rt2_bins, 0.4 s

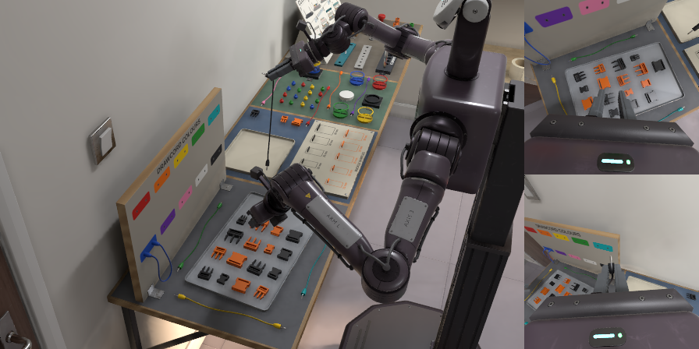R 570 -122 391, 78 35 -51, 41 -91 0, 10. L 474 264 179, 47 -26 -84, -48 -88 0, 24. Base. Camera 54 1362 1276, 27 -73 -63, -94 -35 0

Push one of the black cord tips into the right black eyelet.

0 127 130 129 128 128 128 255 127 129 128 128 128 128 199 128 128 128
